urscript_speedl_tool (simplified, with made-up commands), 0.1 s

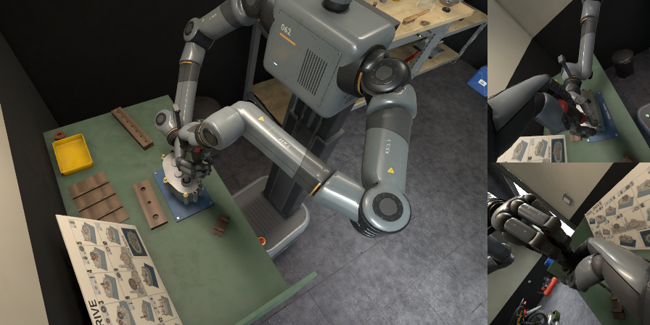R -32 718 485, 93 -1 -37, -37 1 -93, 4, tips 17 37 123, 24 57 124, 6 57 125, -14 57 121. L -60 669 495, 1 100 -1, 72 -1 -70, 23, tips 17 -26 123, 25 -66 125, 6 -67 124, -13 -40 62. Base. Camera 1807, 8 82 57, 99 -10 0

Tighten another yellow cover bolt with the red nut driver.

right: speedl(in_tool([0.000, 0.000, 0.000, 0.00, 0.00, 0.00]), a=5)
right: rq_move(246)
right: set_thumb([0.000, 0.000, 0.000])
right: set_index([0.000, 0.000, 0.000])
right: set_middle([0.000, 0.000, 0.000])
right: set_ring([0.000, 0.000, 0.000])
left: speedl(in_tool([-0.003, 0.003, -0.004, 0.05, 0.00, 1.16]), a=5)
left: rq_move(190)
left: set_thumb([0.000, 0.026, 0.001])
left: set_index([0.000, -0.017, 0.001])
left: set_middle([0.000, -0.011, 0.001])
left: set_ring([0.000, 0.000, 0.000])
set_base([0.000, 0.000, 0.00])
